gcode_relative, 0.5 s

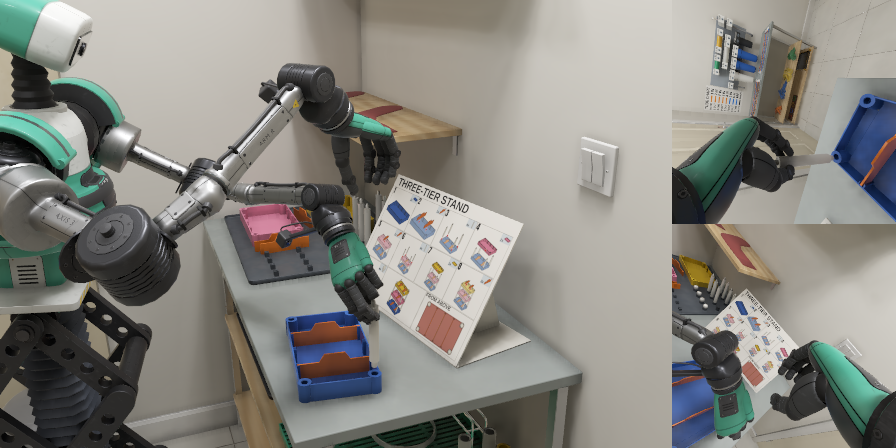R 553 -176 398, 12 11 -99, 75 64 16, 29, tips 15 25 124, 21 69 125, 4 69 125, -12 70 122, -28 72 109. L 560 -183 162, 50 -11 -86, 24 97 2, 12, tips 13 -33 124, 23 -58 126, 6 -61 125, -10 -42 57, -22 -42 52. Base. Camera 380 -1168 694, 12 93 -34, 99 -14 -4

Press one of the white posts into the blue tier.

T1 G91 G1 X0.0 Y0.0 Z0.0 A0.0 B0.0 C0.0 S29.8
T2 G91 G1 X1.1 Y1.2 Z-3.6 A-0.9 B0.7 C0.0 S0.0
